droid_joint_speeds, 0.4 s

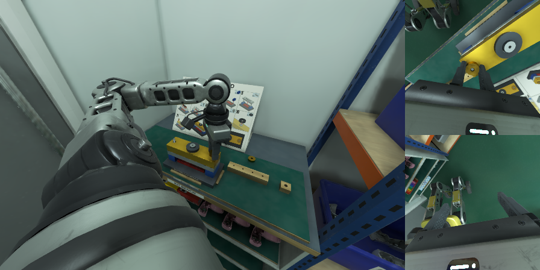R joints 150 89 -106 143 -52 114 -118, 199 -299 1053, 0 0 -100, 0 -100 0, 110. L joints 35 89 -26 132 96 -98 -155, 293 338 945, 0 0 -100, 31 95 0, 29. Torso joints 361. Base. Head 58 35. Camera 86 75 1251, 43 69 -58, 85 -53 0

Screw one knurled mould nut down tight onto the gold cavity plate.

[0.00, 0.00, 0.00, 0.00, 0.00, 0.00, 0.00, 0.00, -0.01, 0.00, 0.01, 0.01, 0.00, 0.00, 2.18, 0.64, 0.000, 0.000, 0.000, 0.000, 0.00, 0.00]
